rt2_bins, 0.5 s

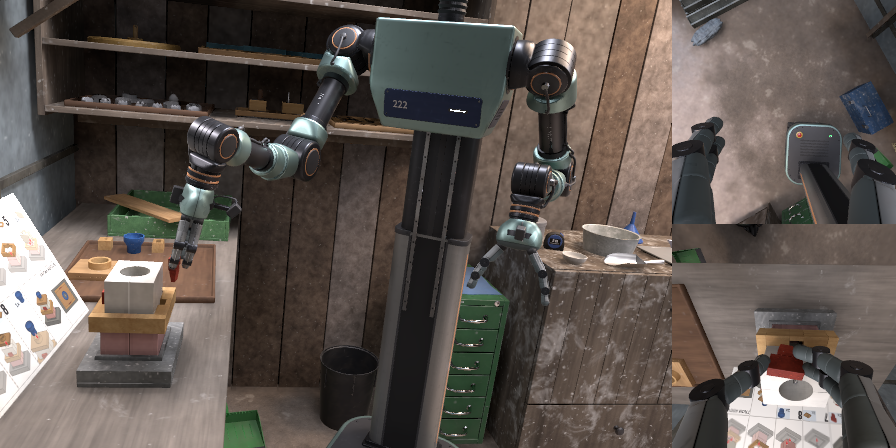R 600 -326 1010, 8 -21 -97, 81 58 -6, 29, tips 0 -23 146, 12 18 145, -12 27 147. L 271 251 976, 30 0 -95, 0 -100 0, 126, tips 0 75 145, 12 -74 147, -12 -74 147. Base. Camera 1428 316 1377, -90 -36 -26, -39 91 10

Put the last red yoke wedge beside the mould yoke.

0 146 122 106 128 129 153 226 128 125 129 128 130 129 128 130 129 128 128 128 128 128 128 0 128 128 128 128 128 128 128 128 128 128 128 128
